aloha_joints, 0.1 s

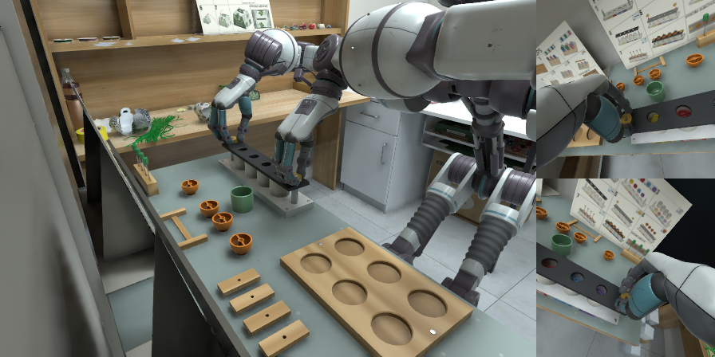R joints -40 81 87 138 69 -72 49, 545 -437 91, 2 1 -100, 99 -13 2, 14, tips 30 41 152, 33 74 154, 8 77 154. L joints 143 12 -96 122 71 -100 121, 572 -145 91, 0 0 -100, -98 -22 0, 19, tips 22 -37 153, 34 -78 154, 9 -77 153. Torso joints 268. Camera 1020 335 408, -55 -71 -45, -79 62 -2
[2.496, 0.206, -1.671, 2.134, 1.234, -1.737, 2.120, 0.16, 0.022, -0.037, 0.153, 0.034, -0.078, 0.154, 0.009, -0.077, 0.153, -0.696, 1.406, 1.514, 2.400, 1.196, -1.251, 0.847, 0.12, 0.030, 0.041, 0.152, 0.033, 0.074, 0.154, 0.008, 0.077, 0.154, 0.268]

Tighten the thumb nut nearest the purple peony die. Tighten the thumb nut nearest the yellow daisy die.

[2.500, 0.237, -1.670, 2.158, 1.199, -1.674, 2.014, 0.03, 0.023, -0.055, 0.148, 0.032, -0.068, 0.152, 0.009, -0.071, 0.151, -0.692, 1.408, 1.520, 2.399, 1.197, -1.266, 0.854, 0.00, 0.034, 0.067, 0.142, 0.031, 0.062, 0.149, 0.008, 0.065, 0.148, 0.266]
